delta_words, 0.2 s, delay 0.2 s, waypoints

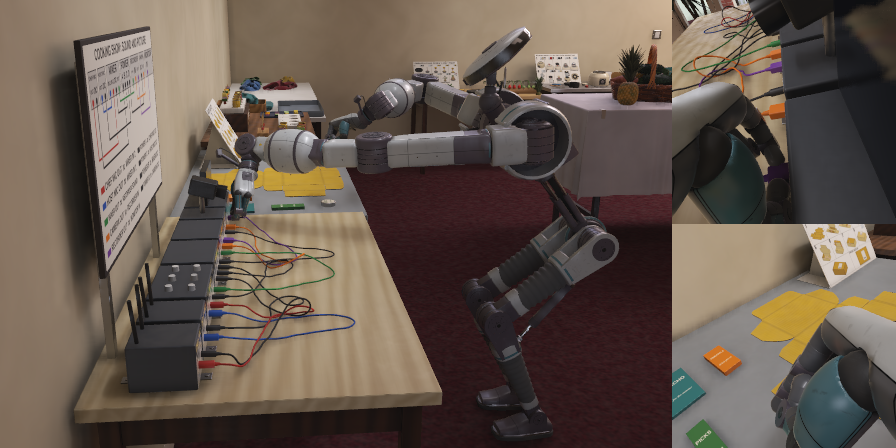R -34 519 2568, -51 79 -34, -57 -1 82, 0, tips 30 54 100, 26 60 154, 9 54 93. L -332 669 2165, -27 95 -12, -31 3 95, 3, tips 21 -44 132, 26 -78 136, 9 -56 79. Base. Camera 702, 0 30 95, 100 0 0

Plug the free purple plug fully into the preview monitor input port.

R left 1 down 1 tipaway 0t500501500i500500500m499500500 L left 5 tipaway 0 close 3t506482491i504520489m500500499 B500500500
